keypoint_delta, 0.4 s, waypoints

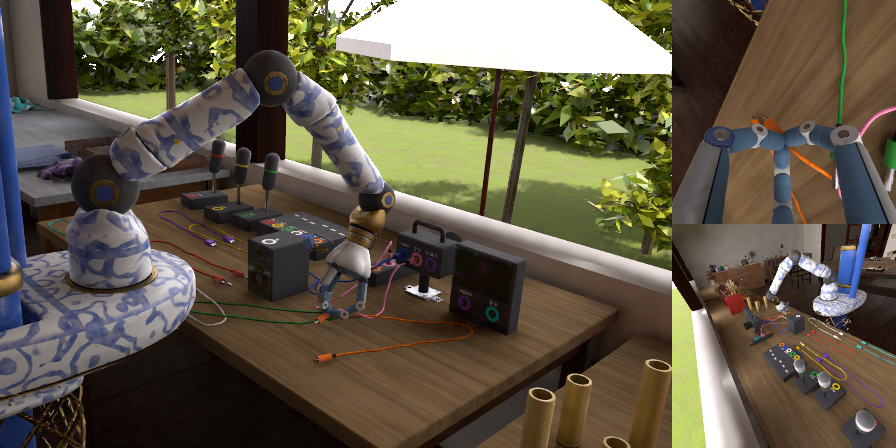R 10 562 1164, -35 84 -41, 56 54 62, 2, tips 0 -8 129, 9 3 132, -9 3 132. Base. Camera 1376, 1 31 95, 100 -5 0

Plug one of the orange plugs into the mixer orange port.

R498447559546519505549508496t500503499i489496492m512496492 B500500500
